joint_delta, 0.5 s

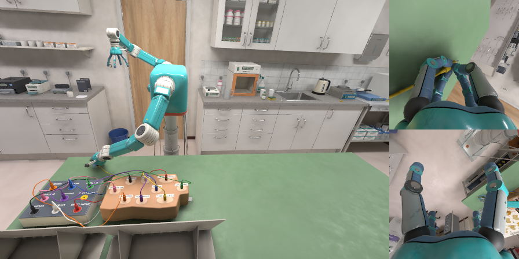R joints 104 45 -53 91 113 -115 -13, 399 -125 1394, -1 0 -100, 0 100 0, 126, tips 0 -73 123, 72 0 123, 0 72 123, -72 0 123. L joints 12 58 -42 83 -81 17 -4, 472 384 869, 63 -42 -65, 78 32 54, 2, tips 0 1 120, 13 0 121, 0 -14 121, -6 0 122. Torso joints 613. Base. Camera -63 1352 1625, -9 -88 -47, -100 8 5

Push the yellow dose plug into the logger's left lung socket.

Rt500500500m500500500 L509560476566453482598498t500480483i471500477m500532475r533500469 B500500500
